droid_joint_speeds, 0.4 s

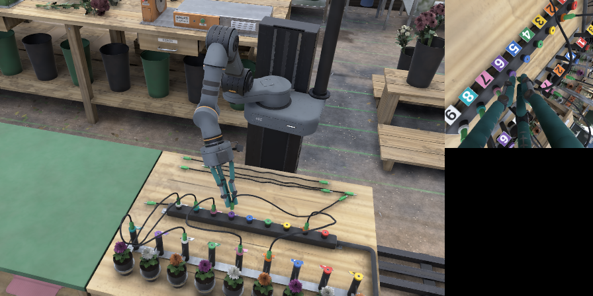R joints 53 -54 30 125 80 30 -100, 563 7 903, 36 44 -83, -26 90 36, 15. Torso joints 734. Base. Camera 1415 286 1861, -73 -27 -63, -36 93 2

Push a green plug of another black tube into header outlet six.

[0.06, -0.06, 0.05, -0.02, 0.10, 0.01, -0.11, 1.00, 0.000, 0.000, 0.000, 0.000]
